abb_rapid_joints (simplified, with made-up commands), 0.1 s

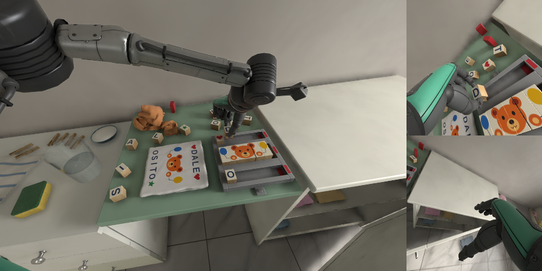R joints 75 129 -22 119 124 -77 10, 353 -408 312, 0 0 -100, 100 0 0, 96, tips 15 -12 123, 21 106 124, 4 106 125, -13 107 122, -28 104 102. L joints 132 20 -114 102 75 -86 99, 558 53 69, -6 16 -99, -93 -37 0, 14, tips 15 -25 124, 15 -65 125, 7 -45 63, -10 -43 56, -22 -42 51. Torso joints 129. Base. Head 15 28. Camera 212 23 377, 68 22 -69, 24 -97 -7
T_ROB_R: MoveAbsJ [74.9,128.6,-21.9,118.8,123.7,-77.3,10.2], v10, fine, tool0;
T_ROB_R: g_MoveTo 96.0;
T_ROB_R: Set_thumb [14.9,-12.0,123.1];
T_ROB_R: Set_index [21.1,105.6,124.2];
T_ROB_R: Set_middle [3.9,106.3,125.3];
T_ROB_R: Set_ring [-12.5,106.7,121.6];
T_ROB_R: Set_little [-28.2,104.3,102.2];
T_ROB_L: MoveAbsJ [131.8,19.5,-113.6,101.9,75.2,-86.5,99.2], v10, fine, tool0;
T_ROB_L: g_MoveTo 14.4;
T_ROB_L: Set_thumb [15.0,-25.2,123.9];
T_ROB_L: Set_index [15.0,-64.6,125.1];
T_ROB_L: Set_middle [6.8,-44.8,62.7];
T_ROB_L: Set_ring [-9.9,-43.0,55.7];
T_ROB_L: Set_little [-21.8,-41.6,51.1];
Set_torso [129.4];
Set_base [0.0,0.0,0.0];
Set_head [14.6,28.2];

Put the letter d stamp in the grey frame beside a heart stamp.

T_ROB_L: MoveAbsJ [131.5,19.0,-113.8,101.2,75.4,-86.7,98.9], v30, fine, tool0;
T_ROB_L: g_MoveTo 0.4;
T_ROB_L: Set_thumb [16.1,-40.8,120.1];
T_ROB_L: Set_index [16.9,-51.6,121.0];
T_ROB_L: Set_middle [6.8,-44.9,62.8];
T_ROB_L: Set_ring [-10.1,-43.3,55.6];
T_ROB_L: Set_little [-21.4,-41.6,51.1];
Set_base [0.0,-0.1,0.0];
